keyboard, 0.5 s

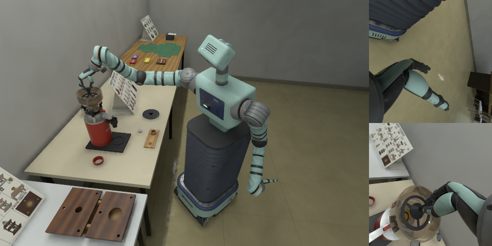R -487 530 931, -2 100 -4, -94 -3 -34, 6, tips 12 30 105, 17 49 106, 4 48 105. L 623 1051 767, 97 -7 22, 7 -82 -57, 81, tips 13 10 103, 18 -89 104, 3 -90 105. Base. Camera 1633, 3 62 79, 100 -5 0

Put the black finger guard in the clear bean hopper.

R> f28 x6
